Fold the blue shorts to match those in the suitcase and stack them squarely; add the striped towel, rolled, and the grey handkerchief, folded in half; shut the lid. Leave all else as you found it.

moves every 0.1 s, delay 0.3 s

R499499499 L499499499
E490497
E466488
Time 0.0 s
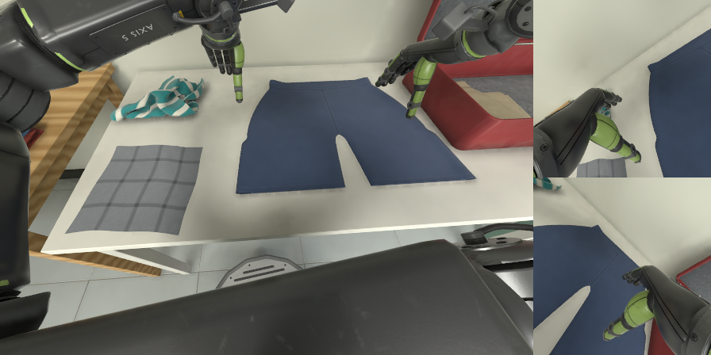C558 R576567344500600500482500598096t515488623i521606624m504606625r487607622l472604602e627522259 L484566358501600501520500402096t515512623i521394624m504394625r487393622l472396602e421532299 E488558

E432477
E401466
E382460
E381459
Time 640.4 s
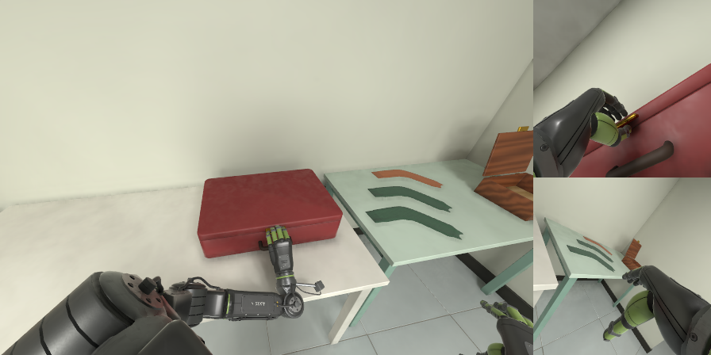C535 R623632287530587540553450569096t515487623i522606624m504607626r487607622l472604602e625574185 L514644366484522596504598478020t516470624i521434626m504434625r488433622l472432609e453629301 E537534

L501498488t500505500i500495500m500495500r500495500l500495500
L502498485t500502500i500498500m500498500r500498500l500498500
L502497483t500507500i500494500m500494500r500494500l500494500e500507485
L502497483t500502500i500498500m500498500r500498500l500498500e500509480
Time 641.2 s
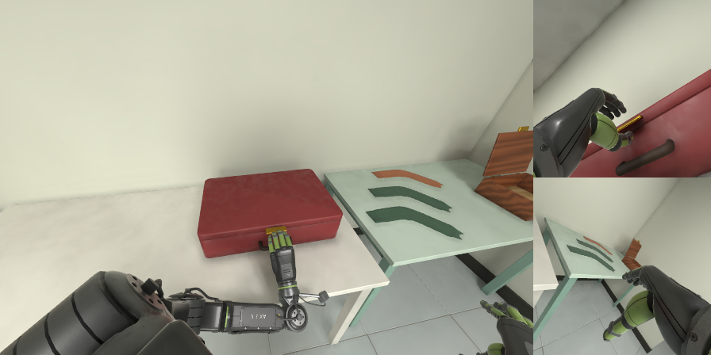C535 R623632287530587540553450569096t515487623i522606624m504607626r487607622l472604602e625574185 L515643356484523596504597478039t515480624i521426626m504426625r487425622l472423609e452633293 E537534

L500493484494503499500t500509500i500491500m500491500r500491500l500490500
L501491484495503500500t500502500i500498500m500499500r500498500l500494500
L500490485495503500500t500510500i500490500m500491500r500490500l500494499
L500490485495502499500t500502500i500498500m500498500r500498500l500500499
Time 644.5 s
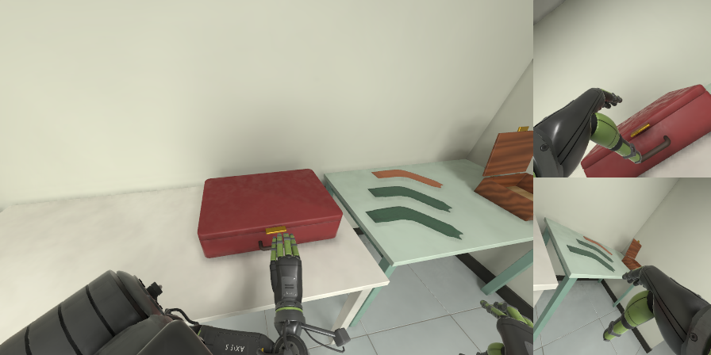C535 R623632288530587540553450569096t515487623i522606624m504607626r487607622l472604602e625574185 L518626330501554584500584446096t515512623i521396625m504394626r487393622l472396602e442633285 E537534

done
